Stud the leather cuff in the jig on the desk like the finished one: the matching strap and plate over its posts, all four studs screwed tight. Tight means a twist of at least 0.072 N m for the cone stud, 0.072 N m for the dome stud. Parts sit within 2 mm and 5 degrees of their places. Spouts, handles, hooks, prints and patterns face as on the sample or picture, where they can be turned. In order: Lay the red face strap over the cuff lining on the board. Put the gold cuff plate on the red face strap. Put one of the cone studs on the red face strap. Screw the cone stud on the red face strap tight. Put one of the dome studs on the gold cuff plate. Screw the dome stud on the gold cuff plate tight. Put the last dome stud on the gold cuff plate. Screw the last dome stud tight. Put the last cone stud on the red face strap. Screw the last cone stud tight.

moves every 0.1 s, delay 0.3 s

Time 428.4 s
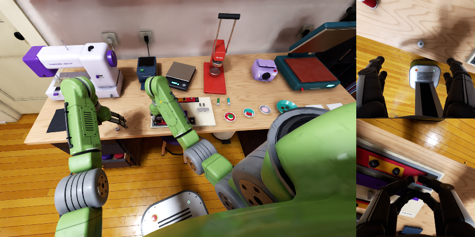C556 R482664363495599510409500459007t518489646i518512646m482504644r482494644e527626297 L425650337500600500592500539126t518574647i518426647m482426647r482574647e446606266

R506502496499550500500
R505502495500541500500i499472486
R503502497500524500500i499473486
Ri499472486
Ri499473485
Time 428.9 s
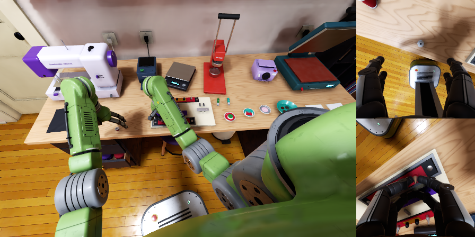C556 R486664363505599509414500551007t517489646i518511645m482504644r482494644e525628298 L425650338500600500592500539126t518574647i518426647m482426647r482574647e446606266

Rt502522489i498473486
Rt502517492i499479490m500483490r500517491
R500501499t501506497i500492497m500494497r500506497
Rt500499500i500501500m500501500r500499500
R500500499t500499500i500501500m500501500r500499500
R500498498t500499500i500502500m500501500r500499500
R500493498t500498500i500502500m500502500r500498500
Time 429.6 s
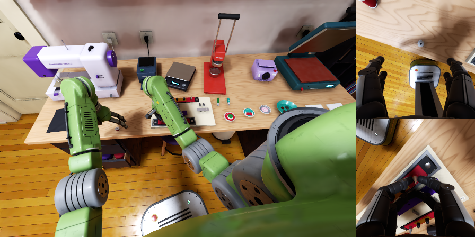C556 R487664363506599508422500563008t517488647i518512645m482505644r482494644e525628299 L425650338500600500592500539126t518574647i518426647m482426647r482574647e446606266

R500485499500500500500t500495499i500506500m500507500r500494500
R503473501499500501500t501494499i500507500m500510501r500491501
R508463503498500502500t501496500i500505501m500510502r500491502
R517459508497500502500t501498500i500502501m500507502r500493502
R526460513497500502500m500504501
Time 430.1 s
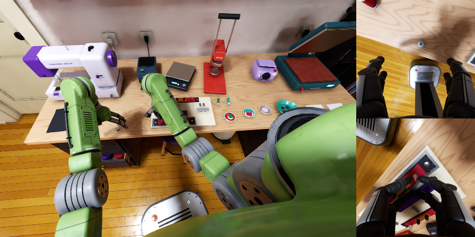C556 R487660363506600508422500563018t517483646i518517645m482510644r482489644e525626299 L425650337500600500592500539126t518574647i518426647m482426647r482574647e446606266

R529463514497500502500
R527467513497500502500t501500500
R520475509498500502500m500501500
R513484505498500502500
R506492502
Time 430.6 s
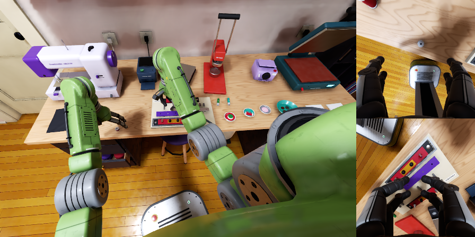C556 R498639369502600503422500563024t518480646i518520646m482519646r482481646e528608303 L425650338500600500592500539126t518574647i518426647m482426647r482574647e446606266

Rr500499500
hold
hold
hold
hold
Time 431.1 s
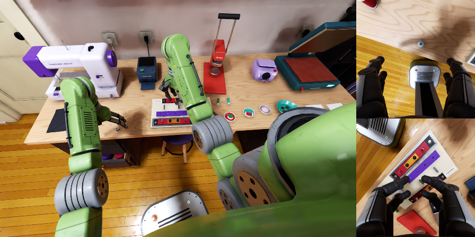C556 R502634371500600500422500563024t519480646i518520646m482520646r482480646e531599305 L425650337500600500592500539126t518574647i518426647m482426647r482574647e446606266

hold
hold
hold
hold
hold
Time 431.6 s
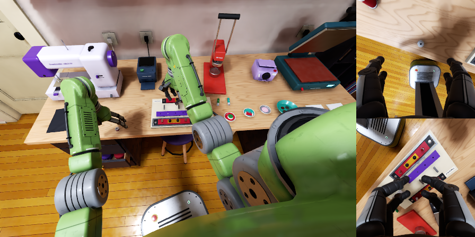C556 R502634371500600500422500563024t519480646i518520646m482520646r482480646e531599305 L425650337500600500592500539126t518574647i518426647m482426647r482574647e446606266

done
